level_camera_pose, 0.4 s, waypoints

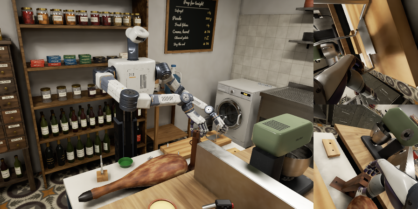R 260 603 1186, 0 100 0, 87 0 -49, 51, tips 15 15 124, 21 80 126, 4 81 125, -12 82 122, -28 84 109. L 566 781 1537, 82 58 -6, 21 -20 96, 37, tips 14 11 123, 21 -42 64, 5 -40 64, -10 -38 59, -22 -38 54. Base. Camera 841, 1 34 94, 100 -3 0
R565651546500600500587500451051t500500500i500500500m500500500r500500500l500500500 L641695634582558494521480596037t500500500i500500500m500500500r500500500l500500500 B500500500

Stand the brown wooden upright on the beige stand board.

R565655546500600500587500451054t500497500i500501500 L642695634581558493521480596037i499500500m500499500r500501500l501500500
